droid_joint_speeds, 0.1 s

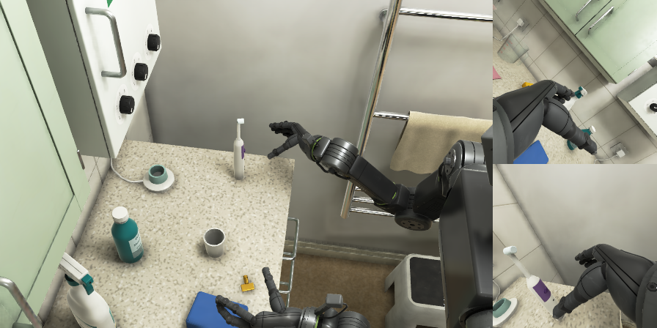R joints 4 17 8 133 160 80 -79, 504 -372 134, 88 3 -48, 6 -100 4, 81, tips 13 -10 103, 18 89 104, 3 90 105, -11 90 102, -24 88 86. L joints 16 20 -16 143 -2 -64 116, 501 121 274, 69 -72 4, -72 -69 2, 81, tips 13 10 103, 18 -89 104, 3 -89 105, -11 -90 102, -24 -88 86. Torso joints 690. Camera 429 585 1155, 10 -65 -76, -99 -15 0

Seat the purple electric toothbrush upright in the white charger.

[-0.01, 0.07, -0.03, 0.00, 0.01, 0.02, 0.07, 0.00, 0.000, 0.000, 0.000, 0.000, 0.000, 0.000, 0.000, 0.000, 0.000, 0.000, 0.000, 0.000, 0.000, 0.000, 0.000, 0.00, 0.00, 0.00, 0.00, 0.00, 0.00, 0.00, 0.00, 0.000, 0.000, 0.000, 0.000, 0.000, 0.000, 0.000, 0.000, 0.000, 0.000, 0.000, 0.000, 0.000, 0.000, 0.000, 0.001]
